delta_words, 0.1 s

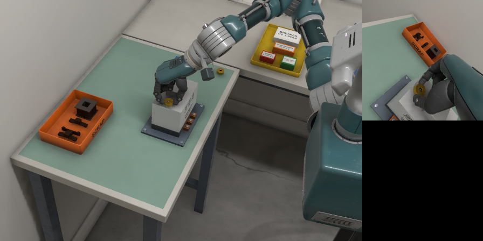R 25 855 925, 0 100 0, -100 0 3, 11, tips 14 29 124, 16 64 125, 6 45 63, -10 43 56, -22 42 50. Base. Camera 977, 5 71 70, 100 -7 0

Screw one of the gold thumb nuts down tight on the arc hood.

R left 1 cw 7 close 11t502510498i501493498m500500500r500499501l500500500 B500500500
